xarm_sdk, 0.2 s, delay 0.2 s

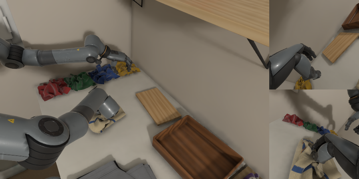R 493 123 50, -18 23 -96, 21 96 19, 0, tips 17 46 119, 25 59 124, 6 59 123, -13 56 121. L 680 259 175, 22 7 -97, -97 14 -21, 49, tips 17 -14 123, 27 -79 124, 6 -80 124, -16 -80 121. Camera 405 -538 740, 31 70 -64, 92 -38 3
right.set_servo_cartesian([492.8, 123.0, 50.3, 168.5, -12.8, 170.0])
right.set_gripper_position(0)
right.move_thumb(17.3, 46.2, 119.3)
right.move_index(24.6, 59.3, 124.1)
right.move_middle(5.6, 59.0, 123.1)
right.move_ring(-13.4, 55.9, 120.9)
left.set_servo_cartesian([680.0, 258.9, 175.1, -167.9, 5.4, -97.1])
left.set_gripper_position(434)
left.move_thumb(16.6, -14.1, 123.1)
left.move_index(26.5, -79.3, 124.3)
left.move_middle(5.6, -80.0, 124.5)
left.move_ring(-15.5, -79.9, 120.9)

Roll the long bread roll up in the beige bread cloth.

right.set_servo_cartesian([498.0, 121.4, 53.1, 168.8, -12.8, 169.8])
right.move_thumb(19.0, 54.0, 116.0)
right.move_index(23.5, 50.1, 121.0)
right.move_middle(5.6, 56.4, 121.8)
right.move_ring(-13.4, 55.5, 120.9)
left.set_servo_cartesian([680.4, 259.1, 174.7, -167.9, 5.4, -97.1])
left.set_gripper_position(437)
left.move_thumb(16.7, -14.0, 123.1)
left.move_index(26.8, -79.4, 124.3)
left.move_middle(5.6, -80.0, 124.4)
left.move_ring(-15.8, -79.6, 120.9)
